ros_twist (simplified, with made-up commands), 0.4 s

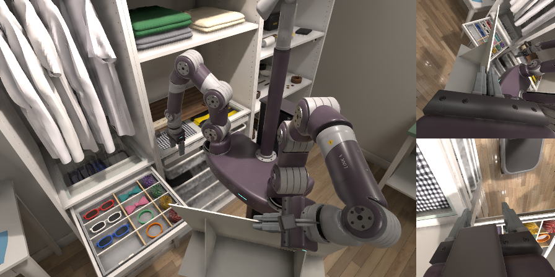R 155 -394 132, 2 -2 -100, -1 100 -2, 72. L 328 286 461, 23 -72 -65, -70 -59 41, 7. Base. Camera 598 460 959, -47 -62 -63, -78 63 -4

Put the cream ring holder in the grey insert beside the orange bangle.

right_twist: {linear: {x: -0.134, y: -0.235, z: 0.018}, angular: {x: -0.03, y: 0.00, z: 0.00}}
right_gripper: {position: 0.072}
left_twist: {linear: {x: -0.001, y: 0.000, z: 0.000}, angular: {x: 0.00, y: 0.00, z: 0.00}}
left_gripper: {position: 0.000}
cmd_vel: {linear: {x: 0.000, y: 0.000}, angular: {z: 0.000}}
